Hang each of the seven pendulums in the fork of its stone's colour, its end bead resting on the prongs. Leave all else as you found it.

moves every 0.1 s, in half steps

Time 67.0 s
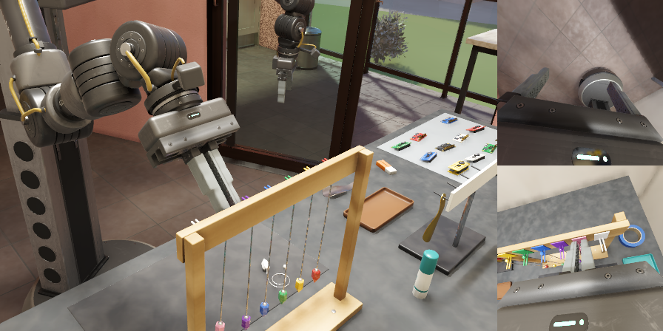C529 R498581363549569447427500432006e420583433 L534635604500600500474500403110e499541645

hold
hold
hold
hold
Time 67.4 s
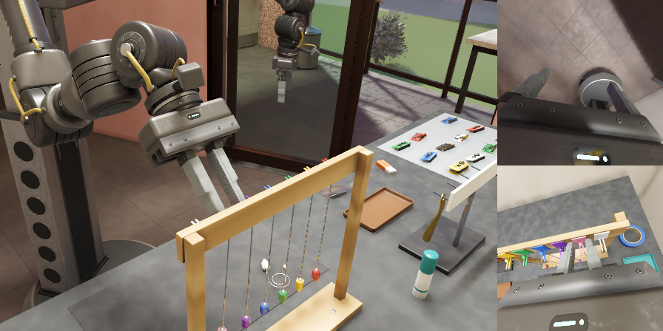C529 R498581363549570447427500432021e420583433 L534635604500600500474500403110e499541645

hold
hold
hold
hold
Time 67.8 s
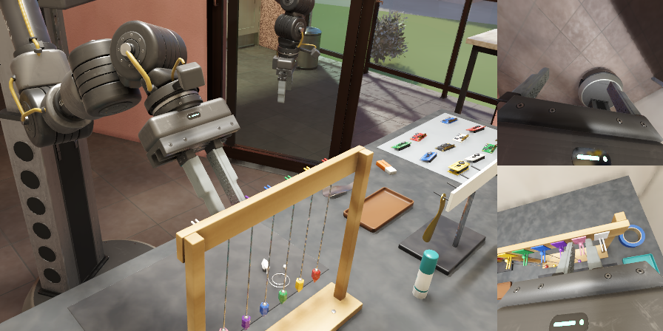C529 R498581363549570447427500432021e420582433 L534635604500600500474500403110e499541645

hold
hold
R493498509
R484498518
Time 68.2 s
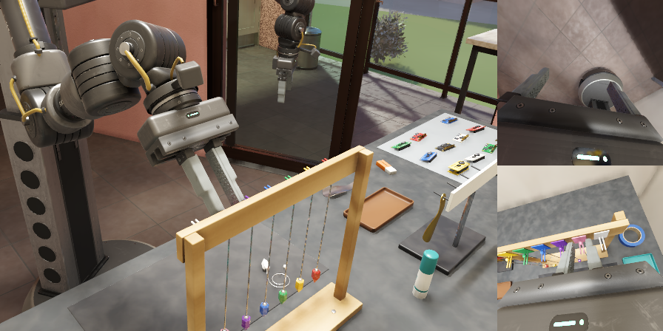C529 R497580364549569448427500432021e420583433 L534635604500600500474500403110e499541645

R472496529
R467496535502502500500
R477506538504504502500
R495518535506508501500
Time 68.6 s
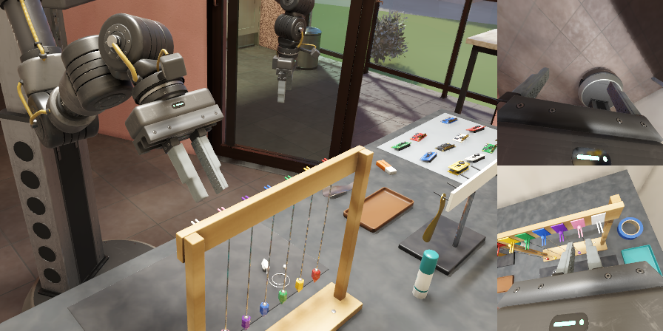C529 R492581371548571448426501433021e420587440 L534635604500600500474500403110e499541645

R513536535510510503500
R528554540516512505500
R537570549521514506500
R543576556521516508500
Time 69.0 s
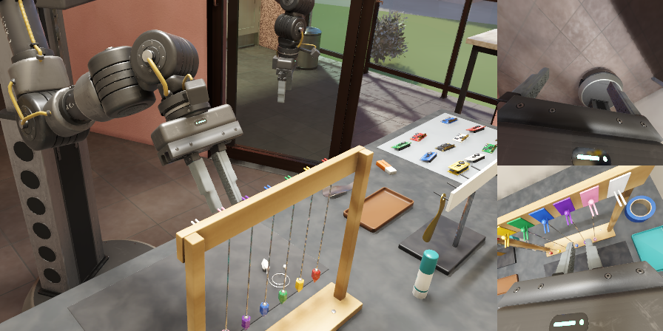C529 R498592380541578452420505440021e416587438 L534635603500600500474500403110e499541645

R546580562521516508500
R548582564521514508500
R548584564521514510500
R546582562519514510500
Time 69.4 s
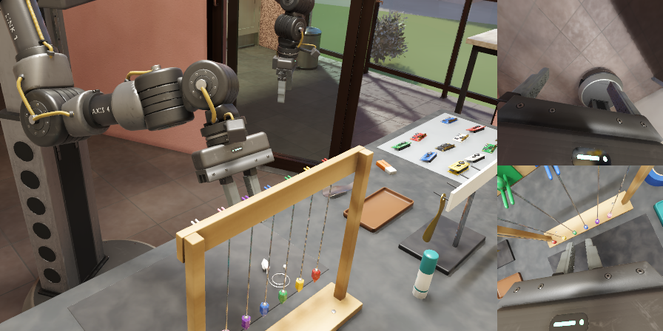C529 R507609392530586460413507450021e420585437 L534635604500600500474500403110e499541645

R546580562519514510500
R546582564519516512500
R548582566519516512500
R546582562519516512500
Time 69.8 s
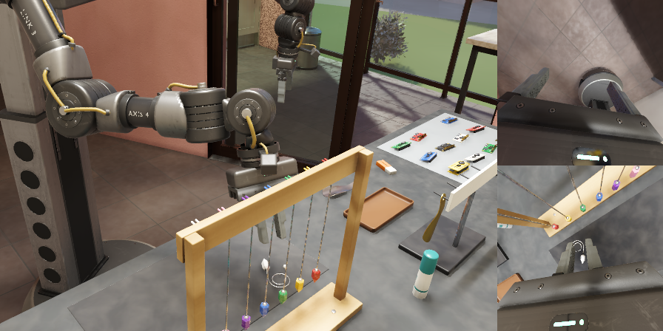C529 R517625405519593469408506461021e430582441 L534635604500600500474500403110e499541645

R544580560519514512500
R539578555517516512500
R532568543515514511500
R523556532511512509500
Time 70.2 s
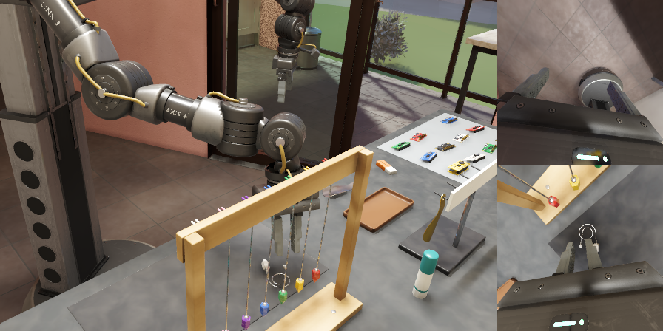C529 R524640415508597478404501472021e444575447 L534635604500600500474500403110e499541645

R512538519509510505500
R505522510504506504500
R500508502
R500504502
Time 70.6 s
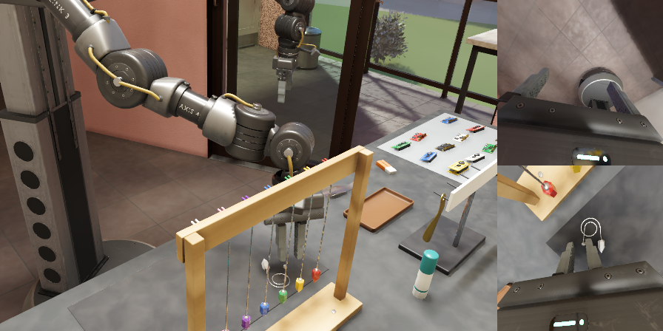C529 R525645417505598480403500475021e451570449 L534635604500600500474500403110e499541645

hold
hold
hold
R496508498
R494518499
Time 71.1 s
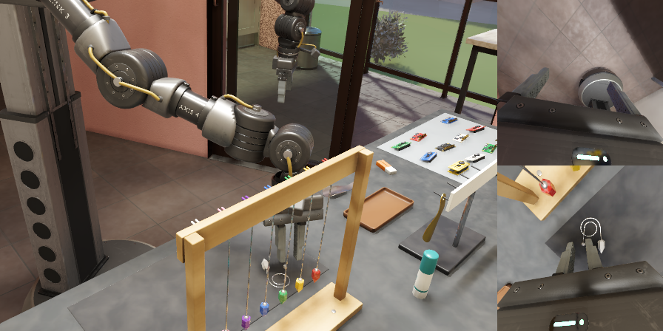C529 R525646417505598480403500475021e451570449 L534635604500600500474500403110e499541645

R492526499
R494528501
R496524500
R500516500
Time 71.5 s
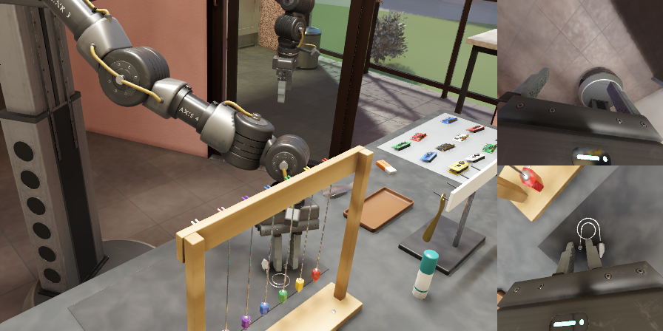C529 R524651416505598480403500475021e452570450 L534635604500600500474500403110e499541645

R500508500
hold
hold
R500500500502502500479
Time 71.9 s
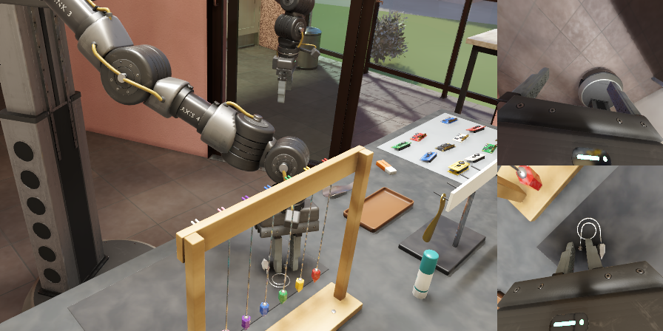C529 R524652416505598480403500475021e452569450 L534635604500600500474500403110e499541645

hold
R500500500500500500500
hold
hold
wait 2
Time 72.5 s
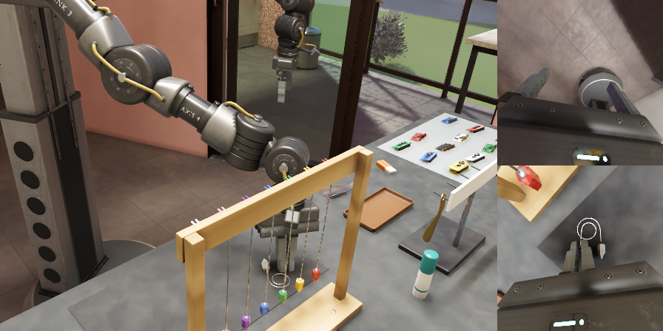C529 R524652416505598481403500475006e453569450 L534635604500600500474500403110e499541645

hold
R500490500
R498476500e479518492
R494454501496498496500e455540490
R488434501491496493500
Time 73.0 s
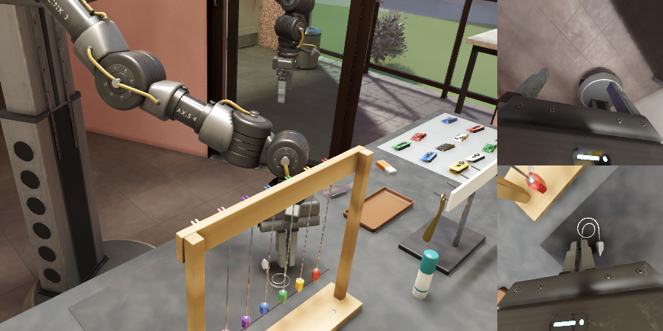C529 R524647417506598480403500475006e448572448 L534635604500600500474500403110e499541645

R480412502487492487500
R474398502482490484500
R468392503478490482500
R470392505476488484500
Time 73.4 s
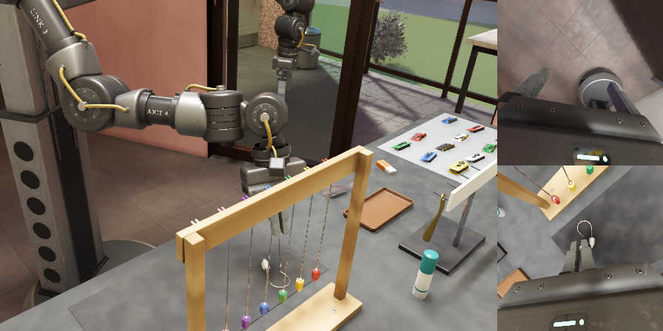C529 R519628417518594469405507469006e433583446 L534635604500600500474500403110e499541645

R474392502476488484500
R482392502478490484500
R490392501478490484500
R496390498476490484500
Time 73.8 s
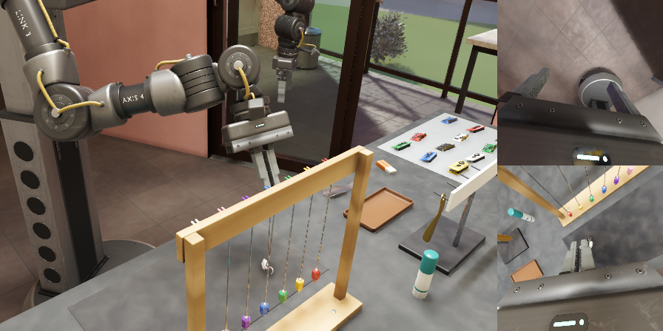C529 R515607418531585457409512460006e424584438 L534635604500600500474500403110e499541645

R495390492474490484500
R493394485476490484500
R487410471479490488500
R480430458483490493500
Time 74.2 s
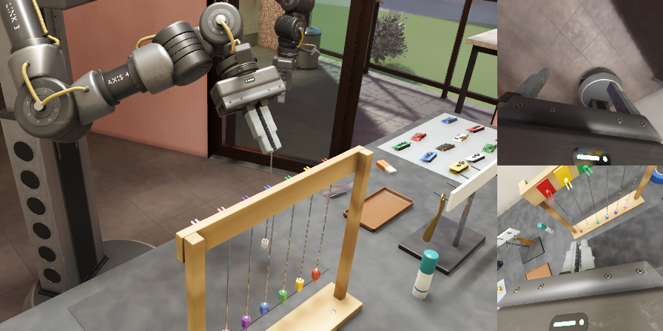C529 R513586415542574447414514451006e422579428 L534635604500600500474500403110e499541645

R471456440488490497500
R463476429492490501500
R456490416494492505500
R454496410494492505500
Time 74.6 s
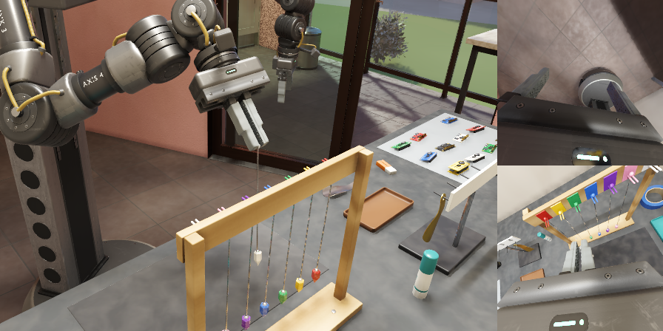C529 R506580402546570446418511445006e415582428 L534635604500600500474500403110e499541645

R451500406494492505500
R449500404494490505500
R449500402494492505500
R451500406494492505500
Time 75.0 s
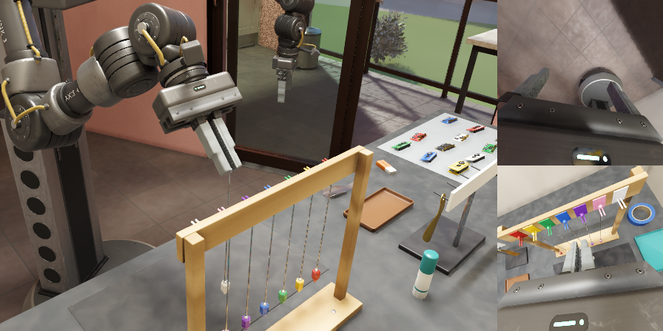C529 R496580383548570447421507439006e413588437 L534635604500600500474500403110e499541646

R456498412492492505500
R459500421494492505500
R466500435494492505500
R473498450496492504500
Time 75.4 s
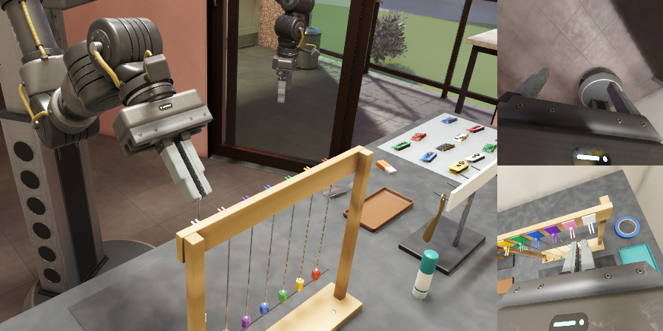C529 R488580367549570447425502434006e421588443 L534635604500600500474500403110e499541645

R483498465
R490500481498498502500
R495498490
hold
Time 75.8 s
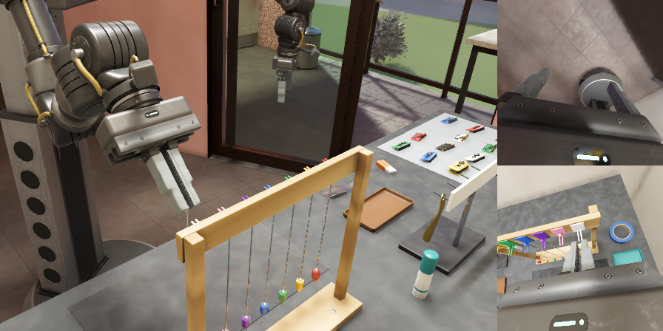C529 R485580362549570447427500432006e423587442 L534635604500600500474500403110e499541645

hold
R500500500
hold
hold
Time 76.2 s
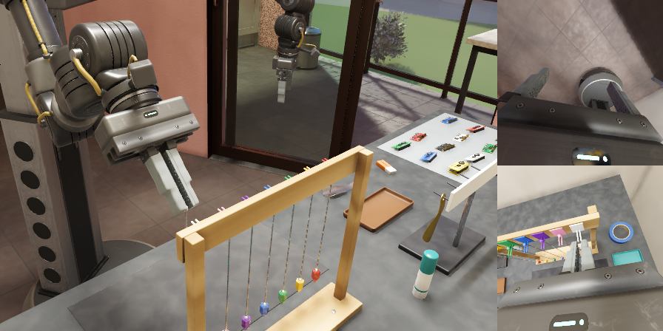C529 R485580361549570447427500432006e423586442 L534635604500600500474500403110e499541645

hold
R504500498
R510498495
R513498491
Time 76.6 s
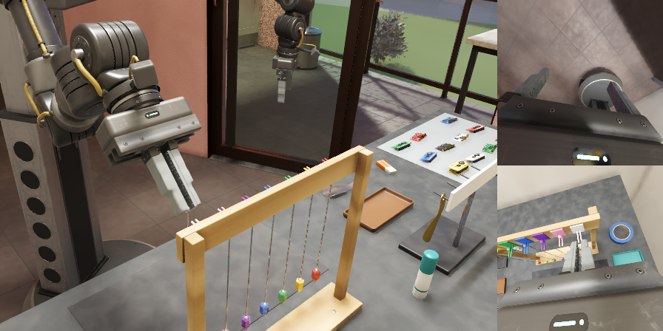C529 R486580361549570447427500432006e423586442 L534635604500600500474500403110e499541645

R515500487
R514500483
R512500483
R511500487
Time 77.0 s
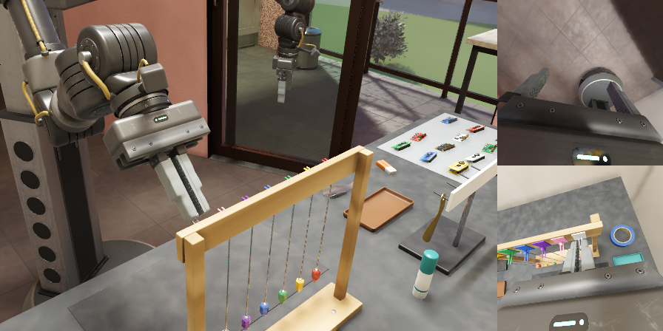C529 R489580358549570447427500432006e424584438 L534635604500600500474500403110e499541645

R509502489
R507502493
R504504496
hold
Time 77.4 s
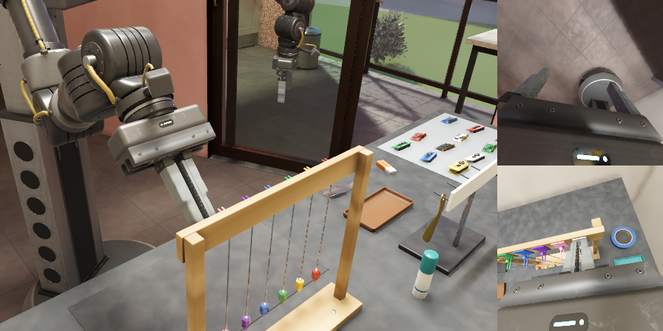C529 R491580356549570447427500432006e424583437 L534635604500600500474500403110e499541645

hold
hold
hold
hold
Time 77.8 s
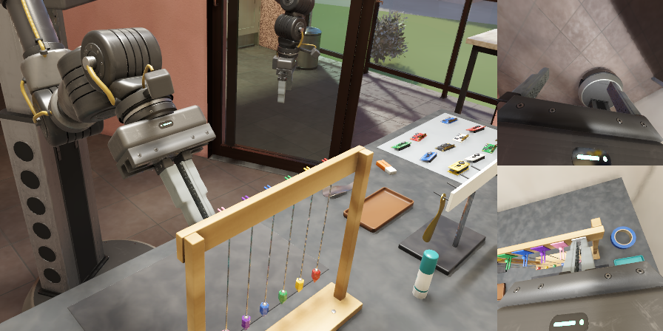C529 R491581356549570447427500432006e424584437 L534635604500600500474500403110e499541645

R498500500500500500515
hold
hold
hold
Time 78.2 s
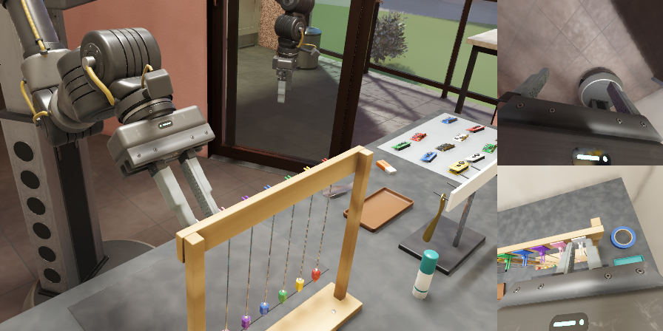C529 R490581356549570447427500432021e424584437 L534635604500600500474500403110e499541645

hold
hold
hold
hold
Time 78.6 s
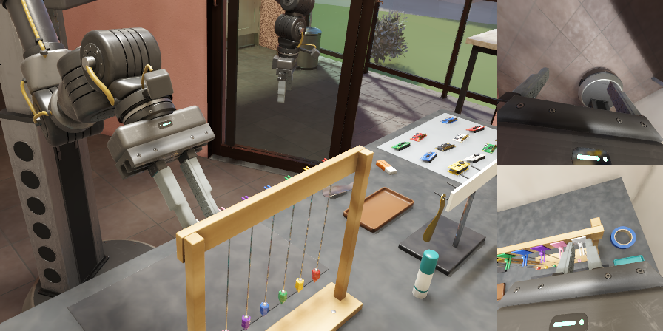C529 R490581356549570447427500432021e424584437 L534635604500600500474500403110e499541645

R495498507
R487496515
R473492531
R460488544500500500540
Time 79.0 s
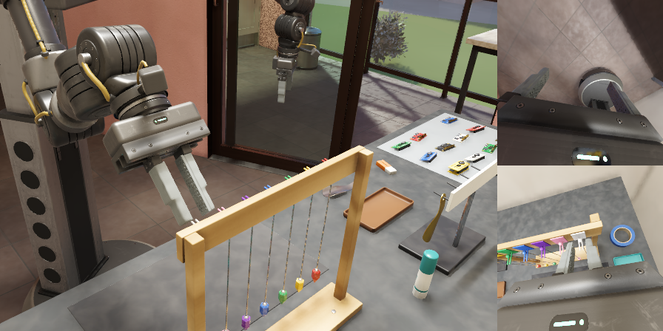C529 R488580359549569447427500432021e424585440 L534635604500600500474500403110e499541645

R447486557500500500540
R441484564500500500540e520516570
R443486561500500502540e528510570
R453488552502500502540e526506560
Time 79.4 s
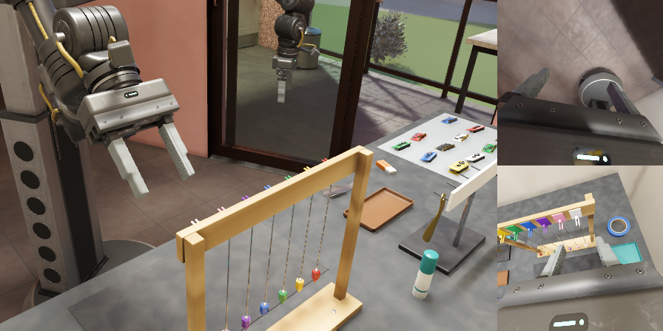C529 R477577371549569447427500432064e427588453 L534635604500600500474500403110e499541645

R465492537502500502540e514504541
R478494524500500500532
R489498511
hold
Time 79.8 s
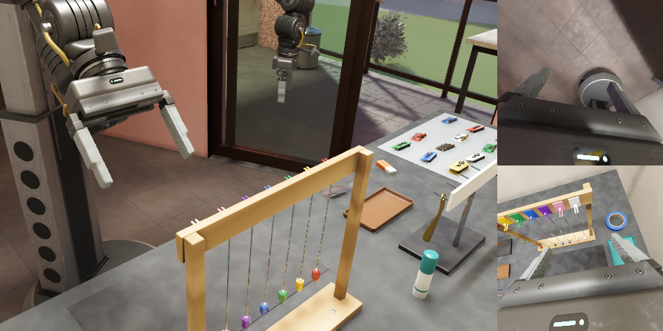C529 R472575377549569447427500432110e429589460 L534635604500600500474500403110e499540645

hold
hold
hold
hold
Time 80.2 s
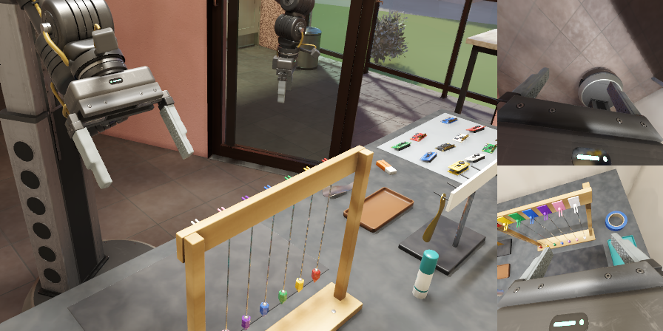C529 R472575377549570447427500432110e429589460 L534635604500600500474500403110e499540645

hold
hold
hold
hold
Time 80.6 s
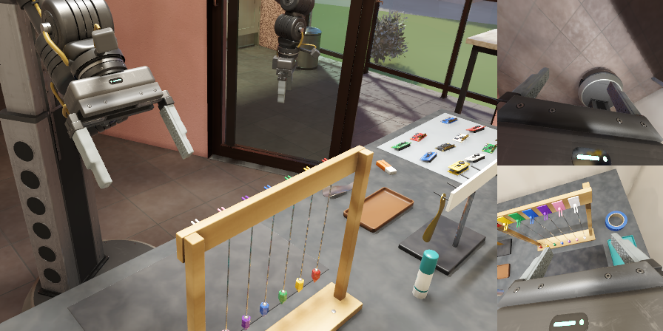C529 R472575377549570447427500432110e429589459 L534635604500600500474500403110e499540645

done
